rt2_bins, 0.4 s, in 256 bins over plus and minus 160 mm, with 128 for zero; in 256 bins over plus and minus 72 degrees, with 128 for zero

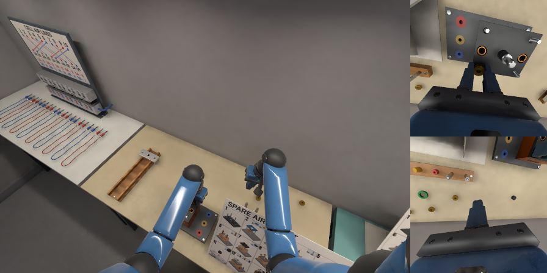R 478 -238 1018, 10 19 -98, 26 94 21, 0. L 469 -6 938, 0 0 -100, 57 82 0, 24. Base. Camera 109 -9 1765, 67 -7 -74, -11 -99 0

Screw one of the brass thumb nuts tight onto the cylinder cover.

0 128 128 128 128 128 128 255 128 128 125 128 128 128 218 128 128 128
